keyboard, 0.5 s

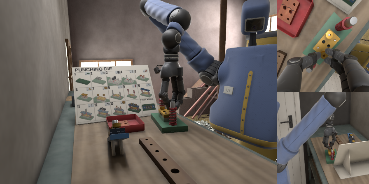R 133 176 775, 1 100 0, 72 0 69, 8, tips 0 -16 175, 15 16 177, -15 14 177. Camera 281, 0 15 99, 100 3 0

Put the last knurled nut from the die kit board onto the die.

> d1 f11 x8
